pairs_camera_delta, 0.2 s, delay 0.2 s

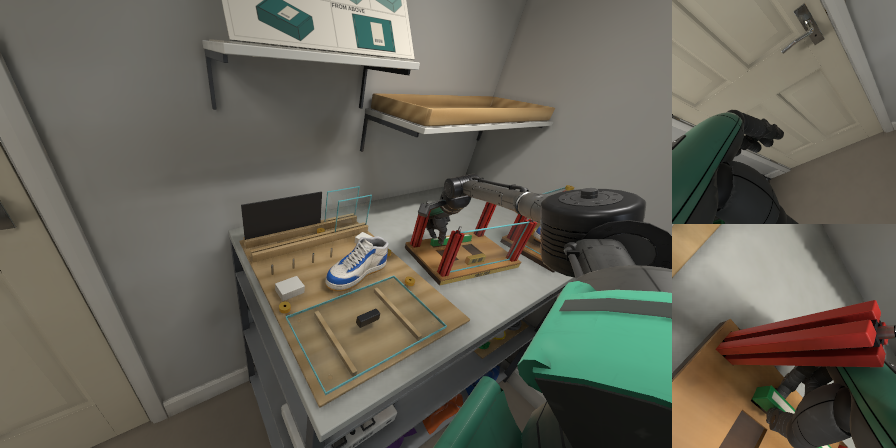R 308 45 839, 30 84 45, -35 -34 87, 1, tips 16 36 124, 16 60 125, 7 45 63, -10 43 56, -22 42 51. L -478 64 48, -9 85 52, 66 44 -61, 96, tips 15 12 123, 21 -106 124, 4 -106 125, -13 -107 122, -28 -104 102. Base. Head -42 26. Camera 492, 9 -85 -52

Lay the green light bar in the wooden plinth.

R: position x=+0 y=+3 z=-1 rotation rx=+10.1 ry=-1.4 rz=+3.9 grip=-1 thumb thumb_x=+2 thumb_y=+13 thumb_z=-4 index index_x=+2 index_y=-12 index_z=-4 middle middle_x=+0 middle_y=+0 middle_z=+0 ring ring_x=+0 ring_y=+0 ring_z=+0 little little_x=+0 little_y=+0 little_z=+0 | L: position x=+0 y=+0 z=+0 | base forward=+0 left=+0 turn_left=+0.0
